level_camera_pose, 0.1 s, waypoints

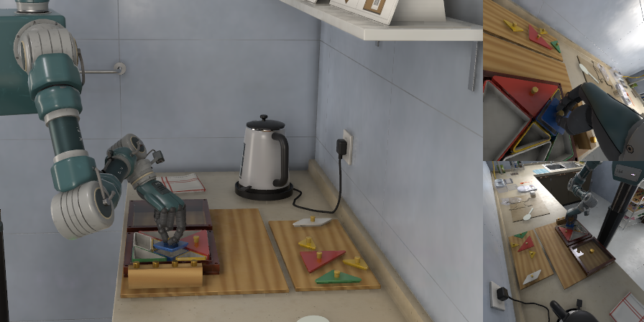R -155 662 1678, 3 100 -8, 87 -6 -48, 5, tips 15 36 124, 23 57 126, 6 54 125, -10 43 56, -22 42 51. Base. Camera 744, 0 27 96, 100 -2 0
R461666670503600492587494452005t500500500i500500500m500500500r500500500l500500500 B500500500

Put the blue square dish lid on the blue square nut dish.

R461666670503600492587494452000t501510497i499494498m500496498r501499501l501499500
